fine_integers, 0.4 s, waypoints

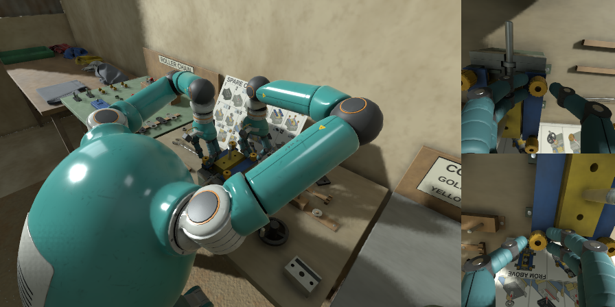R 430 -55 962, 0 -1 -100, -15 99 -1, 25, tips 0 -24 145, 12 19 146, -12 19 147. L 300 47 961, 0 0 -100, -4 100 0, 28, tips 0 24 146, 12 -21 147, -12 -21 147. Base. Camera -96 -437 1453, 58 54 -61, 69 -72 2
42961,-5490,96195,-2411,31287,-160,2519,0,-2355,14543,1152,1878,14629,-1151,1871,14655,29953,4747,96077,577,-31395,14,2814,0,2407,14600,1152,-2115,14669,-1151,-2119,14655,0,0,0

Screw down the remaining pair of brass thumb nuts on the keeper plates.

42961,-5490,96595,-11110,29370,-139,2695,0,-2333,14521,1151,2160,14611,-1152,2056,14647,29809,4609,96477,9270,-29928,-27,2856,0,2400,14592,1152,-2220,14688,-1151,-2234,14664,-3,-2,-1
